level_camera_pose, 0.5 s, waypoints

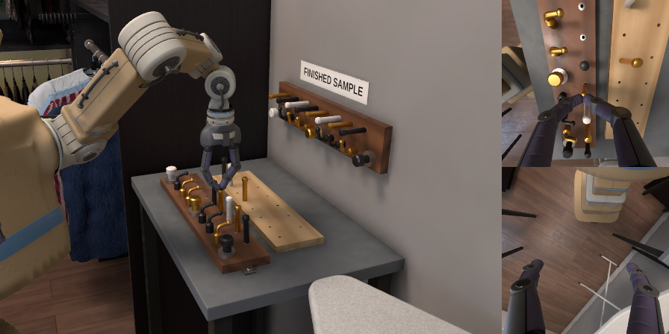R -361 319 513, 0 100 0, 59 0 81, 126, tips 0 -74 146, 0 74 147. L -63 466 1090, 0 100 0, 92 0 40, 0, tips 0 4 146, 0 -10 147. Base. Camera 1423, 0 36 93, 100 -1 0
R410580378500600500559500581126t500500500i500500500 L484617522500600500592500540000t500500500i500500500 B500500500

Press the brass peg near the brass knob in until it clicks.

L485614523499600500592501540000t500501497i500507495
